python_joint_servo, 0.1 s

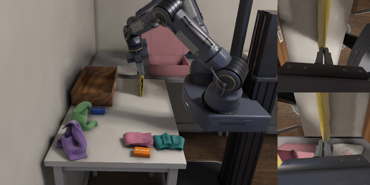R joints 27 25 14 100 -31 68 -86, 388 -352 900, -24 0 -97, 97 -1 -24, 4. L joints -32 60 18 75 -20 73 -33, 390 -138 899, -24 0 -97, -97 1 24, 4. Torso joints 481. Base. Camera 440 1113 1371, -3 -91 -42, -100 2 3
right.servo_j([0.478, 0.430, 0.252, 1.750, -0.533, 1.196, -1.503])
right.gripper.move(0.004)
left.servo_j([-0.559, 1.043, 0.310, 1.303, -0.351, 1.274, -0.578])
left.gripper.move(0.004)
torso.move(0.481)
base.move(0.000, 0.000, 0.000)

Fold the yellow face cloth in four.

right.servo_j([0.464, 0.489, 0.246, 1.698, -0.545, 1.196, -1.492])
right.gripper.move(0.000)
left.servo_j([-0.544, 1.086, 0.300, 1.243, -0.360, 1.287, -0.609])
left.gripper.move(0.000)
